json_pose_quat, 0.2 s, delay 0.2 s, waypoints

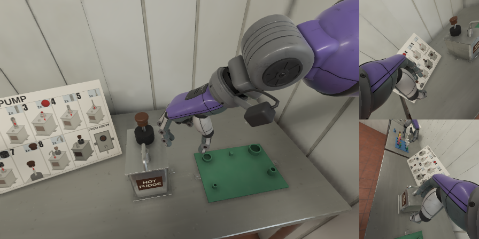R 340 -108 1140, 1 0 -100, 61 79 1, 56, tips 15 11 125, 24 81 126, 6 82 125, -10 40 66. L 402 323 1135, 0 1 -100, -91 41 0, 37, tips 15 -21 125, 24 -73 125, 6 -73 126, -10 -40 66. Base. Head -17 41. Camera 114 -25 1417, 72 -22 -66, -30 -96 0
{"right": {"position": [0.340, -0.108, 1.140], "rotation": [0.002, 0.324, 0.946, 0.003], "gripper": 0.056, "thumb": [0.015, 0.011, 0.125], "index": [0.024, 0.081, 0.126], "middle": [0.006, 0.082, 0.125], "ring": [-0.010, 0.040, 0.066]}, "left": {"position": [0.402, 0.323, 1.135], "rotation": [0.001, -0.543, 0.840, 0.003], "gripper": 0.037, "thumb": [0.015, -0.021, 0.125], "index": [0.024, -0.073, 0.125], "middle": [0.006, -0.073, 0.126], "ring": [-0.010, -0.040, 0.066]}, "base": [0.000, 0.000, 0.000], "head": [-0.301, 0.722]}

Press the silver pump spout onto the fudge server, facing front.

{"done": true}
